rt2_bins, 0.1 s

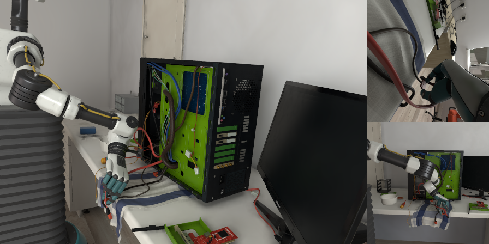R 215 -624 752, -51 -6 -86, 11 -99 0, 10, tips 15 28 124, 15 63 125, 7 44 64, -10 41 57, -22 42 52. Camera -17 -1414 1188, 52 83 -21, 85 -52 6

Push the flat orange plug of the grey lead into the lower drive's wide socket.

0 128 128 128 128 128 128 255 127 126 129 127 132 129 128 128 130 128 128 130 128 128 129
